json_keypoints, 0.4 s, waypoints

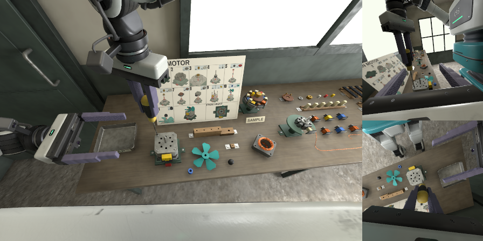R 400 90 1059, 0 0 -100, 40 91 0, 28. L 330 174 1038, 8 -100 -5, -100 -8 0, 112. Base. Head -1 54. Camera 143 -1 1354, 59 -1 -81, -2 -100 0
{"right": {"points": [400.2, 89.3, 1179.0, 390.2, 67.7, 1059.0, 409.8, 112.0, 1059.1]}, "left": {"points": [319.9, 293.8, 1044.1, 263.7, 168.9, 1037.6, 395.7, 179.7, 1037.9]}, "base": [0.0, 0.0, 0.000], "head": [-0.017, 0.942]}

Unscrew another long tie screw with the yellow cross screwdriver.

{"right": {"points": [399.9, 89.6, 1173.0, 398.9, 79.9, 1053.0, 401.1, 99.8, 1053.1]}, "left": {"points": [320.7, 293.7, 1043.8, 264.5, 168.9, 1037.2, 396.5, 179.7, 1037.1]}, "head": [-0.017, 0.941]}
